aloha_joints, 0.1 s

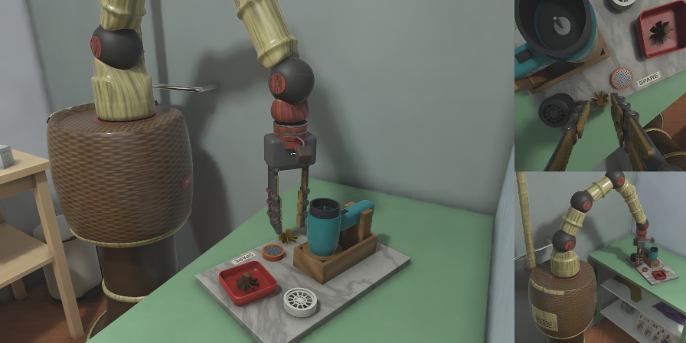R joints 26 30 26 93 0 31 -146, 546 -254 65, 0 0 -100, -87 -48 0, 40. Torso joints 261. Camera 652 -919 432, -23 90 -36, 97 24 -2
[0.460, 0.521, 0.456, 1.617, 0.006, 0.545, -2.542, 0.30, 0.261]

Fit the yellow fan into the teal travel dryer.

[0.461, 0.535, 0.464, 1.612, 0.006, 0.527, -2.542, 0.17, 0.261]
